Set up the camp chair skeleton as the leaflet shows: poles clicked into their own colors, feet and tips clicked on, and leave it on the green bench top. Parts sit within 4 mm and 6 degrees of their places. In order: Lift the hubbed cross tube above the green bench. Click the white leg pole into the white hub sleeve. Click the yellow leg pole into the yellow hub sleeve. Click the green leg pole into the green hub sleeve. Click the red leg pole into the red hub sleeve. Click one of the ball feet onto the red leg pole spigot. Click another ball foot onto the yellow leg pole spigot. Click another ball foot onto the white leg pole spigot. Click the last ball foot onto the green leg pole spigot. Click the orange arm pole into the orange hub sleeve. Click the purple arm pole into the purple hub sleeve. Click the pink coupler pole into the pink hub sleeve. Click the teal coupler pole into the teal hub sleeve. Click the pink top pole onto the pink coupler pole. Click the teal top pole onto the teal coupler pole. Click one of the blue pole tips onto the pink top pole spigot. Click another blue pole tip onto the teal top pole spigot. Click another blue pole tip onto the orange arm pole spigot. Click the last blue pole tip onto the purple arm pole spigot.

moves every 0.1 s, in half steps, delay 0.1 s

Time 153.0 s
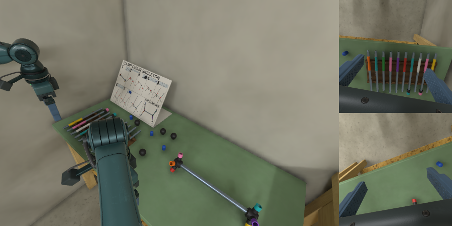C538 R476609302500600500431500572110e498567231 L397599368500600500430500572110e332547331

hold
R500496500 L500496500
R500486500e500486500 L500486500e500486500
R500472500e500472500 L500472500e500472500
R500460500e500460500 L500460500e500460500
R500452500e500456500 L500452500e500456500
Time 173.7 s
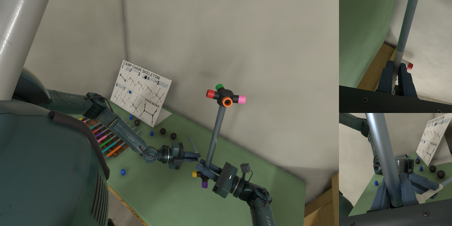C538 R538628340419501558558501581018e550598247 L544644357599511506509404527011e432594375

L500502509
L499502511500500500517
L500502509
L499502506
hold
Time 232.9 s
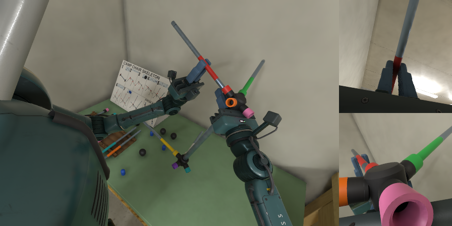C538 R543555352485469594595524522018e557592229 L527536356535411471426492433011e437608359

L504504495
hold
L503504495
hold
L503506495
L502508496
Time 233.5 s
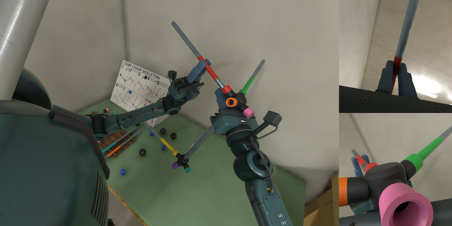C538 R543555352486469594595524522018e557592229 L527536356535411471426492434011e437608359

hold
L503506495
L504504495
hold
L503504495
hold
L502508496
L504510497
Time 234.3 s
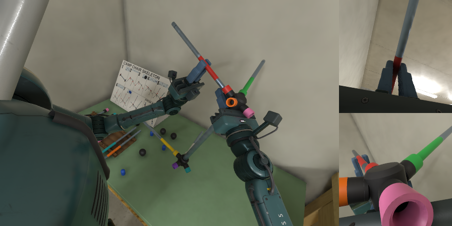C538 R543555352486469594595524522018e557592229 L527536356535411471426492434011e437608359

L504510500
L505506498
L504504495
hold
hold
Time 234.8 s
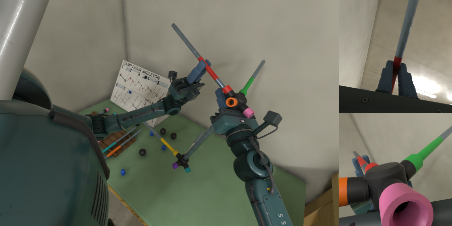C538 R544555352486469594595524522018e557592229 L527536356535411471425492434011e438608359

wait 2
L505506498
hold
L507508499
L509506500
hold
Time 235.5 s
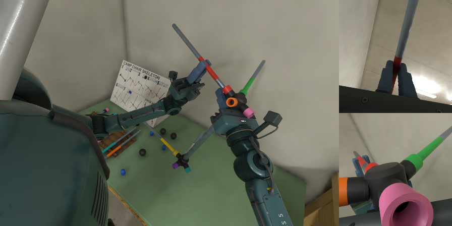C538 R544555352486470594595524522018e557592229 L528537357535411471425492435011e438608359

L504504497504498502500
L501506494504498500500
L501506494504500500500
hold
L504504495
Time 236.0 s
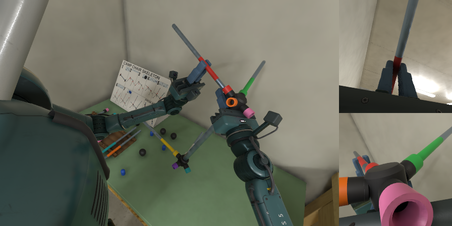C538 R544555352486470594595524522018e557592229 L527537356533411470424494435011e438608359

L505504498504500502500
L507502499
L510502498
L510502498
R492496503501500498500
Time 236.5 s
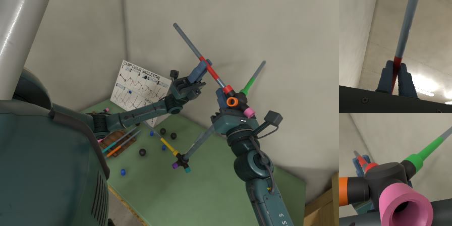C538 R544555352486469594595524522018e557592229 L528536357533411469424494435011e439607360

R492496503 L506502496
L503502495502498501500
L501502494503500499500
hold
L504504497503500499500
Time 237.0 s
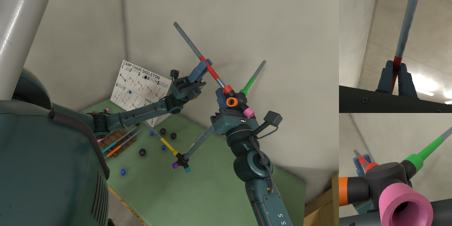C538 R544555352486469594595524522018e557593229 L528536357533411468424495436011e439607360

L504502495
L504500495
L507498494
hold
L504498495
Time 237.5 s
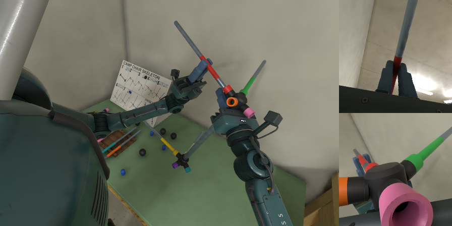C538 R544555352486469594595524522018e557593229 L528536356532411467423496436011e440606360

L504500495
L503500495
L503500493
L502498492
hold
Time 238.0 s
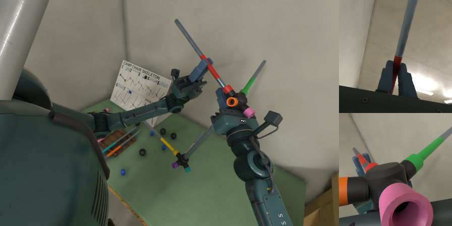C538 R544555352486469594595524522018e557593229 L528535356532411468424496436011e440606360

L501500494
L499502493
hold
L502502492
L500502491
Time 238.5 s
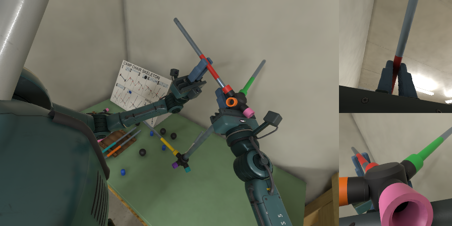C538 R543555352486469594595523522018e557593229 L528535356532411468424496435011e440607360

hold
L499502493
L499504493
L497504492
hold
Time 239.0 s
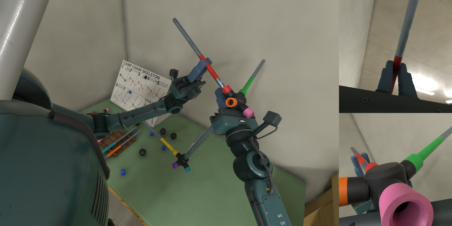C538 R543555352485469594595523522018e557593229 L527535355532411468425496434011e439607359

L499504493
L499506493
hold
L501506494
L500506496
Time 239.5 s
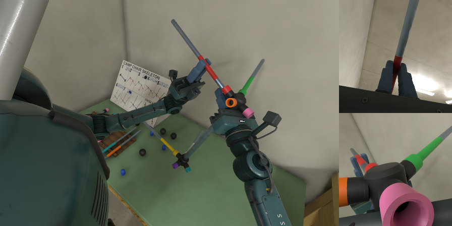C538 R543555352485469594595523522018e557593229 L526536355532411468425496435011e439607359

L500508496
hold
L501506494
L502508496
hold
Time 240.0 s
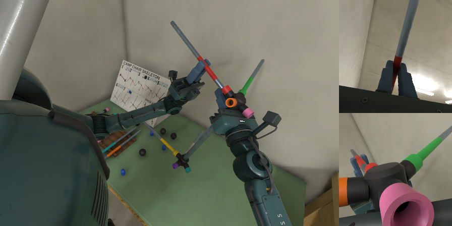C538 R543555352486469594595523522018e557593229 L526536355532411468424496435011e438608359

L504508497
hold
L504506497
L504508497
L505508498
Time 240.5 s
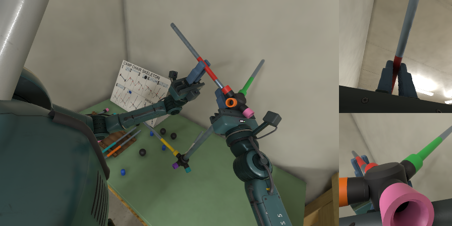C538 R543555352486469594595523522018e557593229 L526537356531411468424496435011e439608359

L505506498
hold
hold
L501502503
L497498507
L485494517499498506500
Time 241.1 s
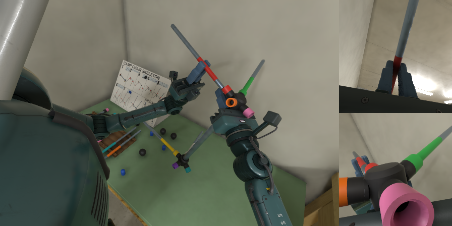C538 R543555352486469594595523522018e557593229 L527537356532411468424496436011e439607359

L474492523498494510500
L461510512496496509500
L450534498497498507500
L442554486
L438562482
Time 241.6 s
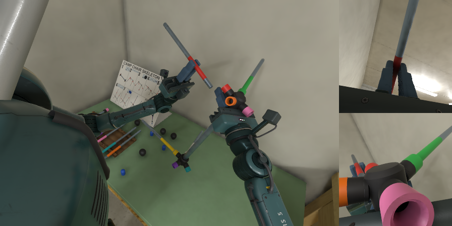C538 R543554353486470594595523522018e557592229 L519539359539413471426489434011e427610360

L437566479502502501500
L440564478e427512481
L453550482e446506488
L469532490
L485514495
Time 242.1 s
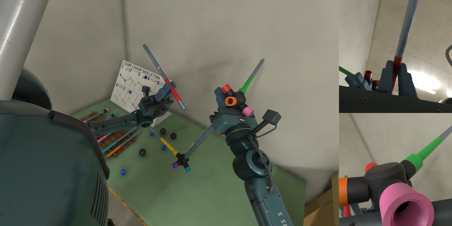C538 R543554353486470594595523522018e558592229 L503556354540413470426488434011e408615354

hold
hold
hold
hold
L508492502
L518480504
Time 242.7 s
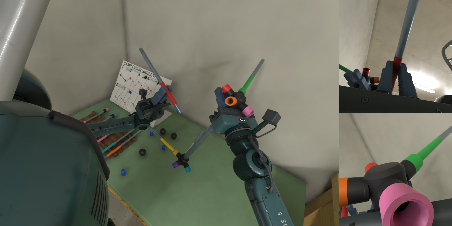C538 R543554353486470594595523522018e558592229 L502557354540413470426489434011e408615354

L532464507501498498500
L544452510
L551444513501498498500
L553442514501496498500
L556440513
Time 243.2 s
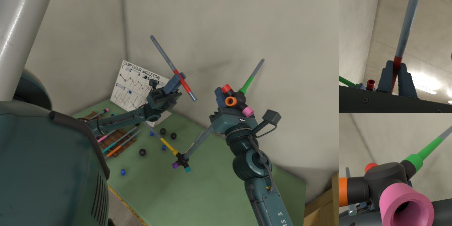C538 R543554353486470594595523522018e558592229 L514544357538413470427491432011e422612358

L555444511498496499500
L548454505
L539470501
L526486497500498500500
L513496495
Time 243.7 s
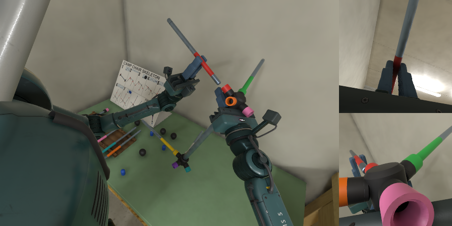C538 R543554353486470594595523522018e558592229 L525534358538412471428491431011e435608360

L504500495
hold
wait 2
L501502498
L503504495
L506508492
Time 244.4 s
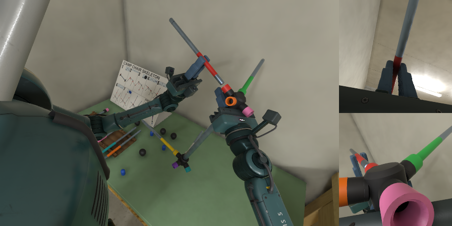C538 R543554353486470594595523522018e558592229 L526534357538412472428491431011e436609359

L510510489
L509508491
L506504492500502500500
L503502495
hold
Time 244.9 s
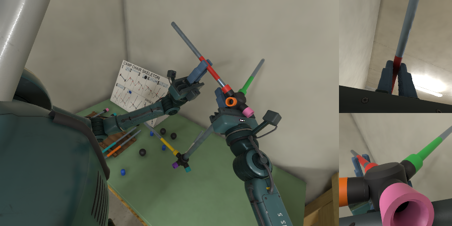C538 R543554353486469594595523522018e557592229 L528536355538412472428491431011e437609358

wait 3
L502500496
L503504493
L510508485
L514512480
L517512479
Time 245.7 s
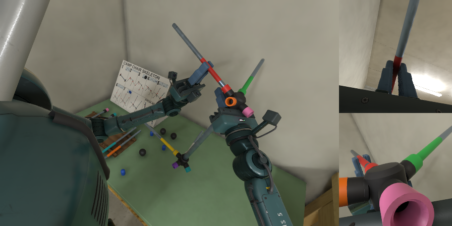C538 R543554353486469594595523522018e557592229 L529537353538412472428491431011e439610356

L516512481502502501500
L514510480504502502500
L515514478505502504500
L514514480
L512512484
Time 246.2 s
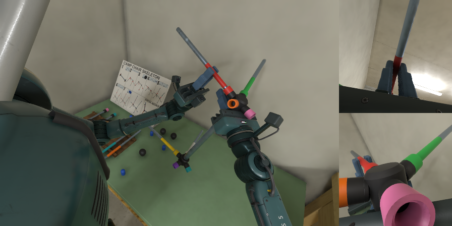C538 R544555352486469594595524522018e556594228 L532539350538412471429492431011e441610354

hold
L510510485
hold
hold
L501506494503502504500
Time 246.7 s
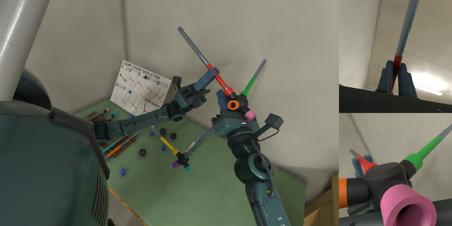C538 R544555351486468594595524522018e556594228 L533539350538412471429492431011e441610354

L496502500501502503500
L493498506499502502500
R495492506498500499510 L492498507
R498494504500500500507 L494498504
L496500503500500500500
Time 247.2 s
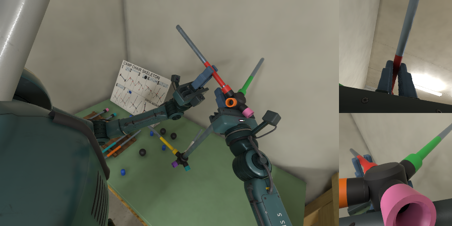C538 R543554353486469594595523522025e557592229 L531538352538412472428491431011e440610355

hold
R499502502
R495516502500500500500
R489534504504500502500
R480564508507502503500
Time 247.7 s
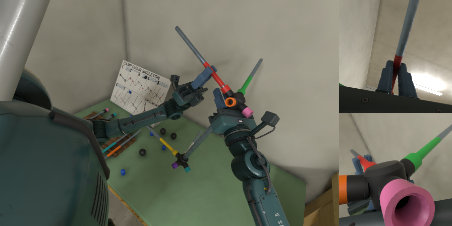C538 R542557353486468594595524522025e554597230 L531539352538412471428491431011e440610355

R474590512510504502500
R472602513512504503500
R472600511514504504500
R479578508
R487548505505502503500
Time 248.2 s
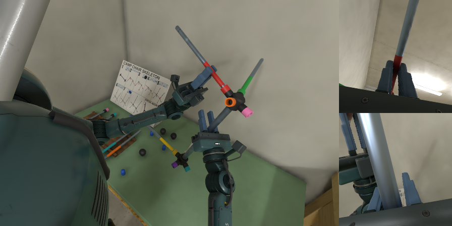C538 R536580356489459591594524522025e528618234 L531539352538412471428492431011e440610355

R494520504 L501498498
hold
hold
R500500500500500500475
hold
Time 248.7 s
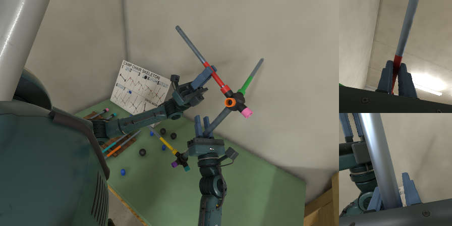C538 R534584356490458590594524522023e519621236 L531539351538412471428492431011e440610355

hold
hold
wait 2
L498498499498502499517
hold
L500500500500500500500
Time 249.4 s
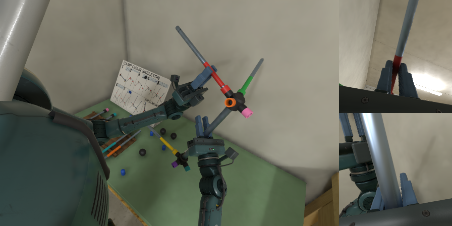C538 R534585356490458590594525522018e519622236 L531538351538412471428491431022e440610355

hold
L499506502
L494514504
L488532512499500502530
L483552521502500505500
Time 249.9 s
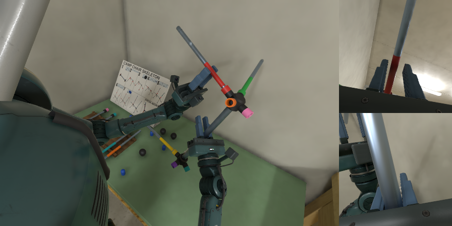C538 R534585356490458590594525522018e519622236 L530540352538412471428492431028e438611355

L488570534508498515500
L497586547517494530500
L507596559524490542500e433470557
L515606567527490550500e435456567
R504500497499500497500 L518610573529490556500
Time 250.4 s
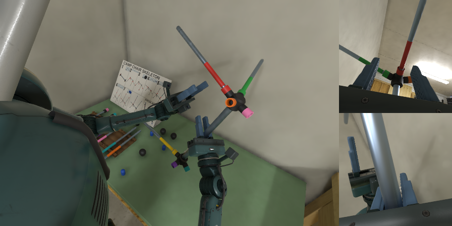C538 R534584356490458590594524522018e519621236 L529562364560429463435484426058e423606366

R512500494498502495500 L518612575530488558500
R528500487493506488500 L515612576533488560500
R545500479488508479500 L513620579534488563500
R558502472486510473500 L503622577533488560500
R563502470484512473500 L486622566532488559500
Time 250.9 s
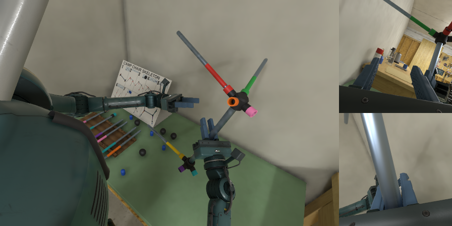C538 R542585353490465593598514516018e530617229 L533593384589483457454477414058e416591379

R551502476486510478500 L468620558532488559500
R535500483492506485500 L455620552532488559500
R520500492495504491500 L448622548532488557500
R510498498 L446622548532488557500e493446523
L445618545531488557500
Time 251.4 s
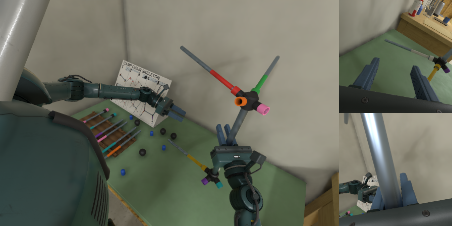C538 R552586348491476597600501509018e538611223 L525623397588536469473483405058e411581385

L445614545529488556500
L452596539524490547500
L466566530519494535500
L479538517512496521500
L491516505505498509500
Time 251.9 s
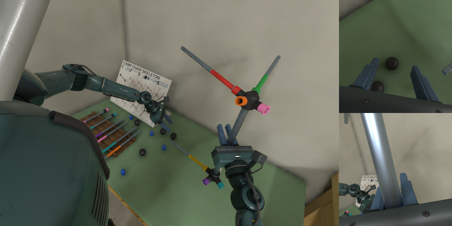C538 R552586348492476597600500509018e539611223 L512649408564576489486498401058e415572388

hold
hold
hold
L508512497
L517526497
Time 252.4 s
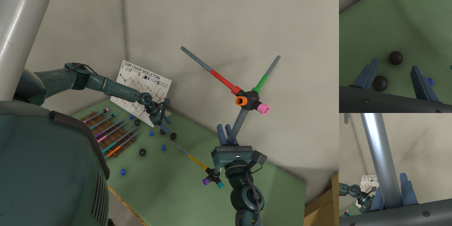C538 R552585348492476597600500509018e538611223 L511652409561579491487500401058e417571388

L526542492
L533550491502500501500
L530548492
L524536496
L517524497
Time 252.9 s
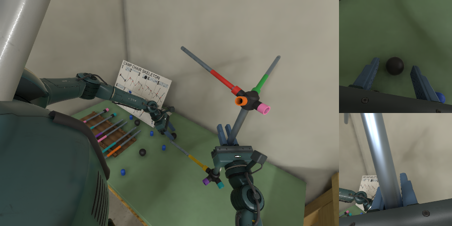C538 R552586348492476597600500509018e538611223 L518663407561579492486500401058e426579385

L512514499500500500460
L504506500500500500460
L500502500500500500460
L500500500500500500460
L500500500500500500464
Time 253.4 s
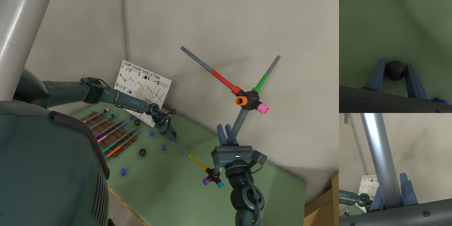C538 R552585348492476597600500509018e539611223 L520665407561579491486500401035e429582383

hold
L501496498
L500484500
L500466500
L496438498498498499500
L491412496493496497500
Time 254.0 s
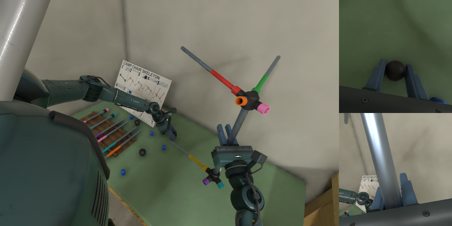C538 R552586348492476597600500509018e538611223 L520661406561579492487500401035e426577386

L482394491481492493500
L474388485470488493500
L468384483464484492500
L466384479463484489500e432454508
Re503496499 L463382480461482488500
